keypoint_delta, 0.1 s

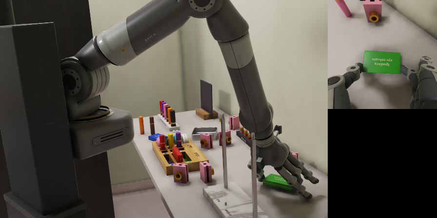R 321 559 1181, 31 89 33, 76 -2 -65, 94, tips 0 -61 176, 30 104 173, 0 56 178, -30 104 173. Base. Camera 593, -2 24 97, 100 8 0

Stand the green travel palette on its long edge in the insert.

R493481516504506481479508496t500520499i500504497m500475497r500505497 B500500500
